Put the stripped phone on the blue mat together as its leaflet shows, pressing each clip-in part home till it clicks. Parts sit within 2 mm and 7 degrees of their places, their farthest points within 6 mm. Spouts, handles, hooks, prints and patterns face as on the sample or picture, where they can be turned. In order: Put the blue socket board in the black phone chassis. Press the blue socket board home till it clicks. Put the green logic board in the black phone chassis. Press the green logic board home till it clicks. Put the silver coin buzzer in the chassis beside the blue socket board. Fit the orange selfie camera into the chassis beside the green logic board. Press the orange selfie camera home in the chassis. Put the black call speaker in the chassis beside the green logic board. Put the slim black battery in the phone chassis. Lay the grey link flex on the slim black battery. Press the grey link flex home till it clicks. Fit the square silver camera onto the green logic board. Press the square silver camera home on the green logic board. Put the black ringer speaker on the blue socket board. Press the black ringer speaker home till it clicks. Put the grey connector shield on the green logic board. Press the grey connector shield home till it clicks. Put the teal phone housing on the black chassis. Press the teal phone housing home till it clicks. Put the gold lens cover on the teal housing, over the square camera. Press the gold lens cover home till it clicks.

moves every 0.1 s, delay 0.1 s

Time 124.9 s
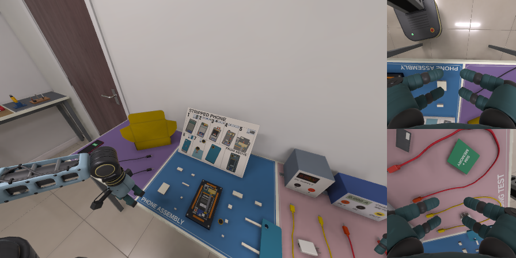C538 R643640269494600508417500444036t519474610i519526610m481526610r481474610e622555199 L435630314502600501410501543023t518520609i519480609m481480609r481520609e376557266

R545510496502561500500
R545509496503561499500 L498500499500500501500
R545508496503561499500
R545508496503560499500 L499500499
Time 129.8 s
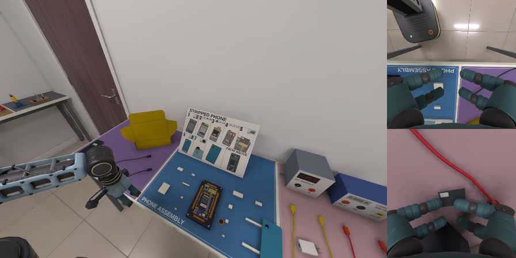C538 R685664267512599508468496595016t518479607i519510605m481514609r481485609e626570223 L434630314501600500410500543023t518520609i519480609m481480609r481520609e377557266

Ri500499504m500495500r500505500
Ri500499504m500495500r500505500
Ri500498504m500495500r500505500
Rm500495500r500505500
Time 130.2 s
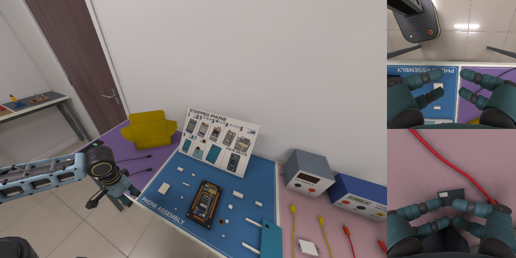C538 R685664267512599508468497595013t518478607i519507605m481508609r481491609e626570223 L434630314501600500410500543023t518520609i519480609m481480609r481520609e377557266

Ri500499504m500496500r500505500
Ri500499504
Rt500500501i500502503m500498498r500502498
Rt500501500i500502502m500496496r500503496
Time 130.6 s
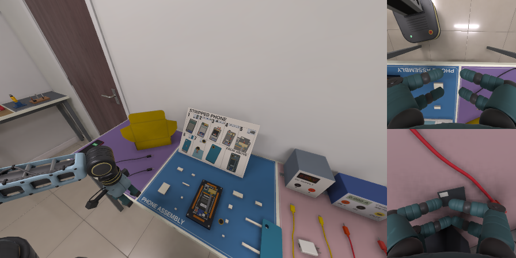C538 R685664267512599507468497595008t518479607i519503605m481506610r481493610e626571223 L434630314501600500410500543023t518520609i519480609m481480609r481520609e377557266

R500505500i500502502
R500501500t500502500i500501502m500495497r500504497
R497493501501497499500
R487477505501490499500
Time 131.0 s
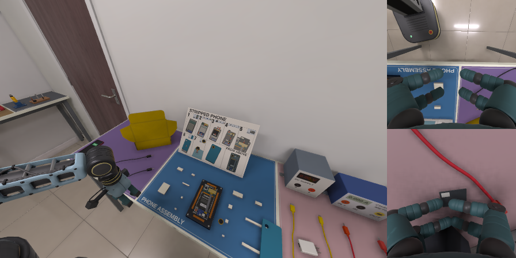C538 R684664267512599508468497595007t518481607i519504605m481505609r481493609e625570223 L434630314500600500410500543023t518520609i519480609m481480609r481520609e376557266

R473461509501480499500i500500502
R452457515502467499500t500501500r500505497
R435463520502456499500i500499500
R423475525502448499500t500503502i500500502m500499500r500503500
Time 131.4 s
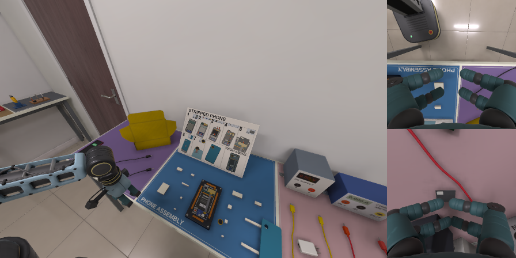C538 R673653271511599512443496582006t518482607i519504607m481505609r481494609e625561212 L433630313500600500410500543023t518520609i519480609m481480609r481520609e376557266

R417485528501443499500t500503502
R415492529501441500500t500504502
R413495529501440500500t500505500
R415496528502442500500t500505500r500502499
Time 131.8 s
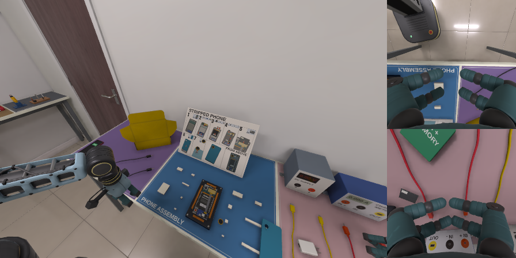C538 R648650280503598517407497536002t518486609i519504609m481506610r481494610e624558207 L434630314500600500410500543023t518520609i519480609m481480609r481520609e376557266

R436496520502456500500t500505500
R461497512t500505500
Rt500505500
hold
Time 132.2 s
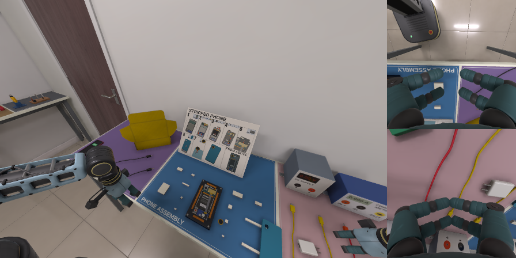C538 R632649285497598519400497500000t518492610i519505609m481506610r481494610e625558208 L434630313500600500410500543023t518520609i519480609m481480609r481520609e376557266

Rt500502498i500496498m500496497r500504497
Ri500496498
R501499499500501500500t500501498i500497498m500497497r500503497
R504498497500504500500t500495500i500505500m500504499r500496499
R513497495500509499500t500487501i500516501m500515501r500485501
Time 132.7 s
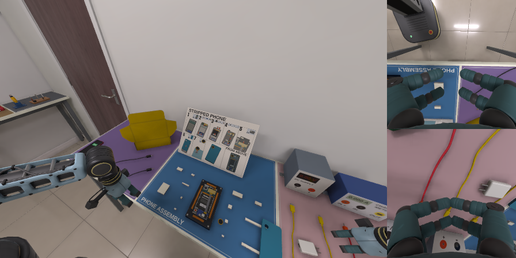C538 R632649285496598519400496499000t518492609i519504609m481506610r481494610e625559208 L434630314500600500410500543023t518520609i519480609m481480609r481520609e376557266

R528497489500520499500t500486501i500520501m500520501r500480501
R545498483499532499500t500487501i500517501
R561499478499544499500
R571500475499551499500
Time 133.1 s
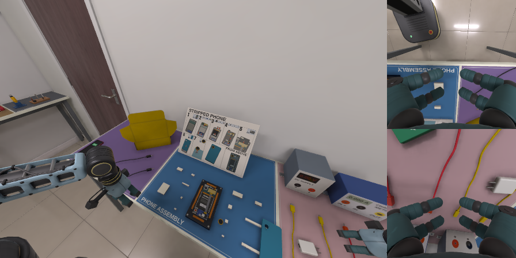C538 R641648282501598519402497521031t518476611i519523611m481524611r481476611e624557206 L434630313500600500410500543023t518520609i519480609m481480609r481520609e376557266

R577500473499555499500m500501500r500499500
R578499472499556498500
R577499473498555498500
R571501475498551498500
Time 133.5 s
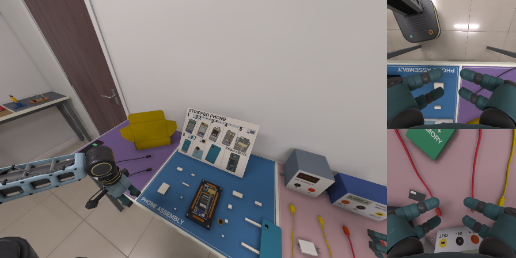C538 R664649274511598514429498571036t518474611i519526611m481526611r481474611e625559209 L434630314500600500410500543023t518520609i519480609m481480609r481520609e376557266

R556509480498541499500
R539515485499530499500
R522518491
R511515495
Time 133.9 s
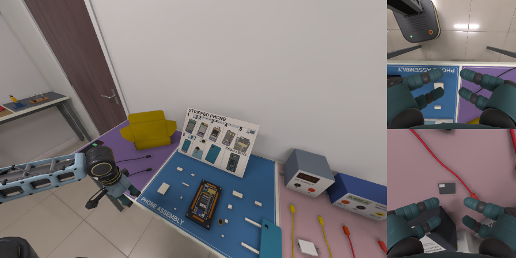C538 R681651268515599506465499594036t518474611i519526611m481526611r481474611e625564215 L433630314500600500410500543023t518520609i519480609m481480609r481520609e376557266

R504510497
hold
R503509498501500501500r500498502
hold
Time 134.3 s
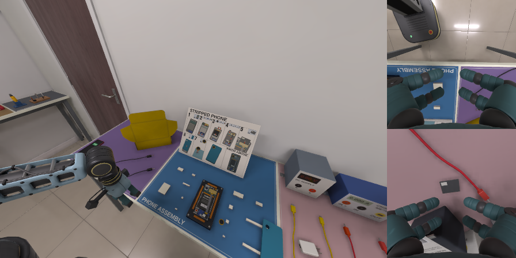C538 R684653268518598504470502595036t518474611i519526611m481526611r481476609e627565217 L434630313501600500410501543023t518520609i519480609m481480609r481520609e377557266

Rr500497503
R502507497r500496504
R502508497502497503500
R501510497503492503500
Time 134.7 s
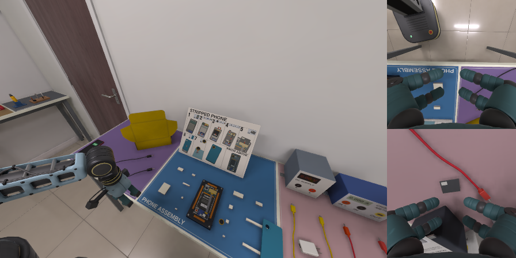C538 R684653268519598503470502595036t518474611i519526611m481526611r481475609e627565217 L434630313501600500410500543023t518520609i519480609m481480609r481520609e378557266

R501515497503488504500r500496505
R501521497503485505500r500495505
R502528497503486505500
R503533497
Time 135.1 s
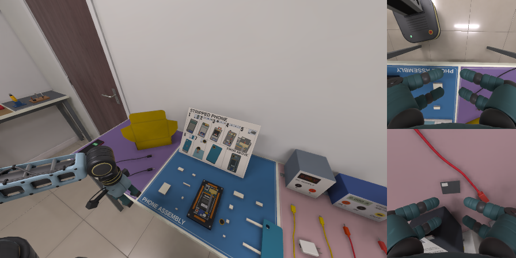C538 R685654268519598505463503593036t518474611i519526611m481526611r481475609e628566217 L435630314501600500410501543023t518520609i519480609m481480609r481520609e379557266

R506535496504493506500
R508535495
R505523499
R497508500r500502498
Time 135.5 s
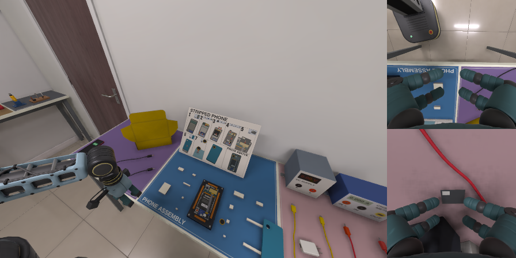C538 R683663267515599508456500590033t518475609i519525609m481526611r481470614e625569220 L434629313500600500410500543023t518520609i519480609m481480609r481520609e376557266

Rr500503497
Rt500497503i500502502r500503497
Ri500502502
Rt500497503
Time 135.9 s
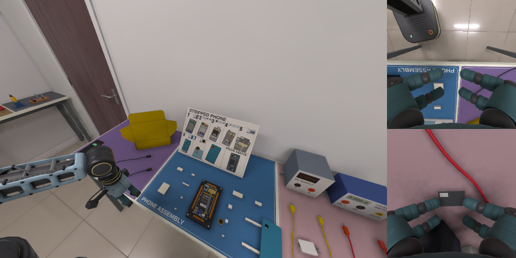C538 R684664267514599509455498589034t518475609i519525609m481526611r481473611e626570221 L434630314501600500410500543023t518520609i519480609m481480609r481520609e377557266

Ri500503502
Rt501505501i500496500m500497498r500504498
hold
R498506501t500505500m500496499
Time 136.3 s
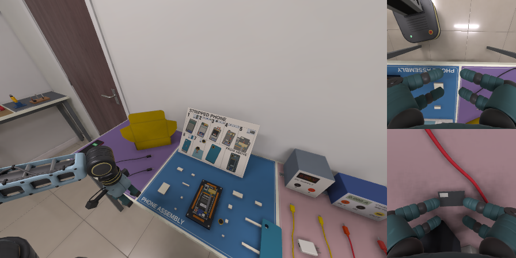C538 R684664267513599509455498589031t518477609i519524610m481525610r481475610e626570221 L434630314500600500410500543023t518520609i519480609m481480609r481520609e377557266

Rt500499501i500501500m500495500r500505500
Rm500495500r500505500
Rm500495500r500505500
Rt500498501m500495500r500505500
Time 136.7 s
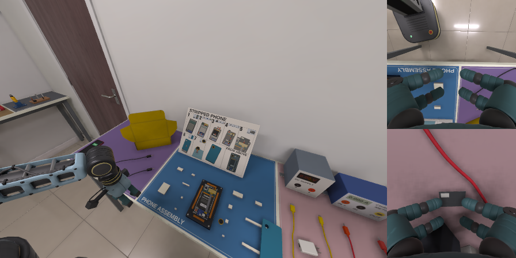C538 R683664268513599509455498589028t519479608i519523608m481521609r481480609e626570221 L434630314500600500410500543023t518520609i519480609m481480609r481520609e377557266

Rm500495500r500505500
Rm500495500r500505500
Rm500495500r500505500
Rm500495500r500505500
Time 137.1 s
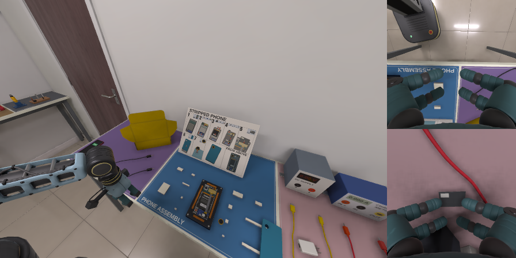C538 R683664268513599509455498589029t519478608i519523608m481514609r481486609e626570221 L434630314500600500410500543023t518520609i519480609m481480609r481520609e377557266

Rm500495500r500505500
Rm500495500r500505500
Rm500495500r500505500
Rm500495500r500505500
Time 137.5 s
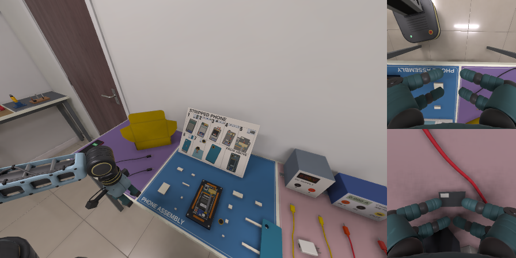C538 R683664268513599509455497589029t519478608i519523608m481509609r481492609e626570221 L434630314500600500410500543023t518520609i519480609m481480609r481520609e377557266

Rt500501501i500498501m500499499r500501499
Rt500502500i500496499m500497497r500503497
hold
Rt500502500
R498503501
R496500502
R493497503
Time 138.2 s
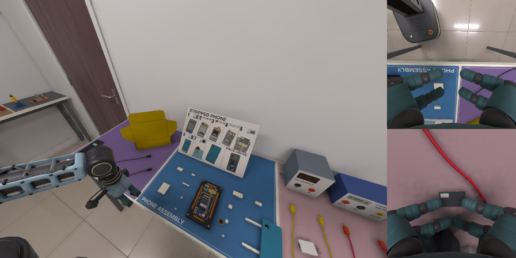C538 R683664268513599509455497589028t519478607i519523607m481507608r481494608e625570221 L434630314500600500410500543023t518520609i519480609m481480609r481520609e376557266

R489493504
R484489505
R479486507
R474484508i500498500m500499499r500501499
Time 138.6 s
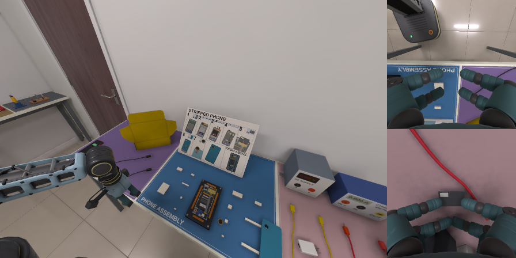C538 R679661269514599509455498589027t519479608i519522608m481507608r481494608e625567217 L433630313500600500410500543023t518520609i519480609m481480609r481520609e376557266

R473485508
R480489506
Rm500498499
Rt500501500
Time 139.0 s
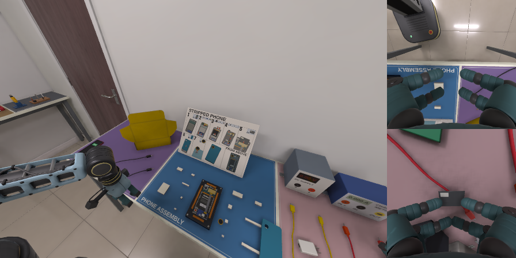C538 R672658271514599509455498589027t519479608i519522609m481507608r481494608e625564214 L434630314500600500410500543023t518520609i519480609m481480609r481520609e376557266

hold
hold
hold
hold
hold
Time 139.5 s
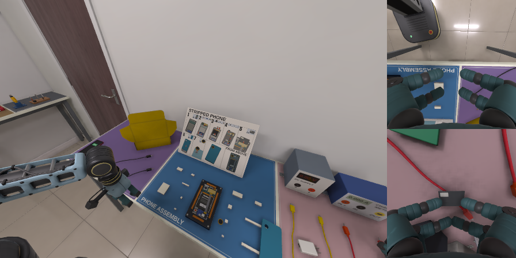C538 R672658272514599510455498589027t519479609i519522609m481507608r481494608e625563214 L434630314500600500410500543023t518520609i519480609m481480609r481520609e376557266

R498499500
hold
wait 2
R499493499500499500500
R496486500500497500500
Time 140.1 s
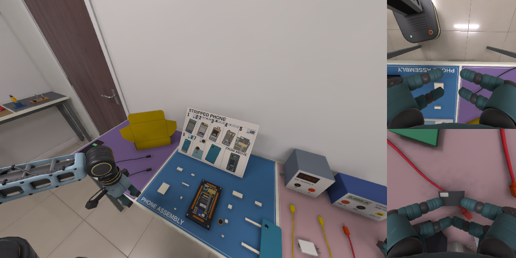C538 R672657272514599510454498589027t519479609i519522609m481507608r481494608e625563214 L433630313500600500410500543023t518520609i519480609m481480609r481520609e376557266

R484477505500489500500
R470472510500479500500
R450476517500465500500
R434484523500454500500
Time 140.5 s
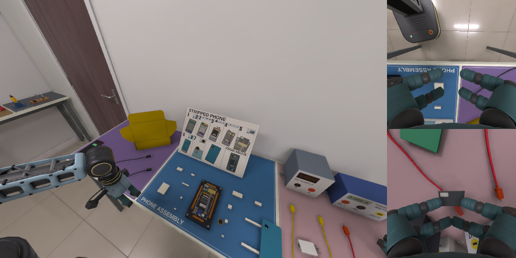C538 R665650274512599512439498580027t519479609i519522609m481507608r481494608e625559209 L433630314500600500410500543023t518520609i519480609m481480609r481520609e376557266

R422492527500446500500
R417497529500442500500t500502499i500497499r500502499
R415499529500440501500m500497499r500503499
R414499529500439501500t500503498i500496498m500497498r500503498
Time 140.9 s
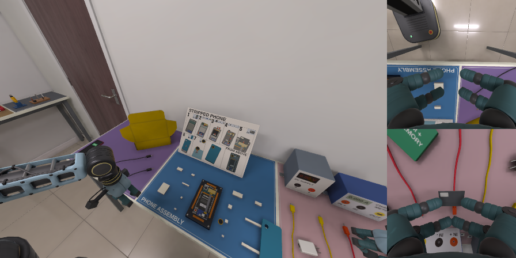C538 R641648283504599516406499533027t519479609i519522609m481507609r481494608e625558208 L434630314500600500410500543023t518520609i519480609m481480609r481520609e376557266

R414499530500438501500
R414500530500438500500m500497498r500503498
R414500531501439501500t500503499e503520534
R414500531501439501500
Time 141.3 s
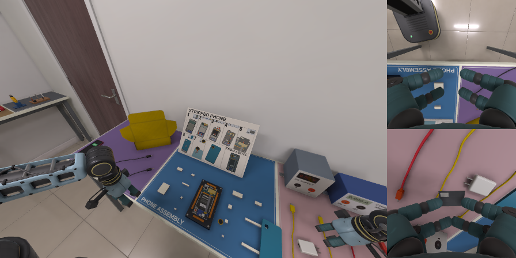C538 R615649293494599515405499469027t519479608i519522609m481506609r481494608e626563215 L434630314500600500410500543023t518520609i519480609m481480609r481520609e376557266

R415499530501440501500
R415498530501439500500
R416498530501440500500
R416499531501439500500
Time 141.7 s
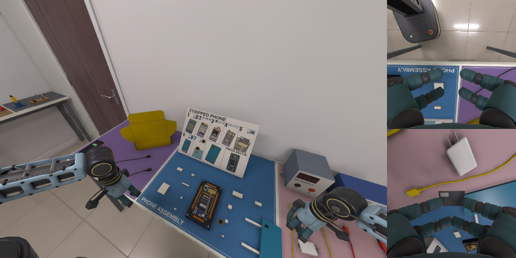C538 R588649302486599508443499418027t519479609i519522609m481506609r481494608e625571230 L434630313500600500410500543023t518520609i519480609m481480609r481520609e376557266

R415499531501440501500e476524570
R415499530501440501500
R415499530501440501500
R415498530501440501500
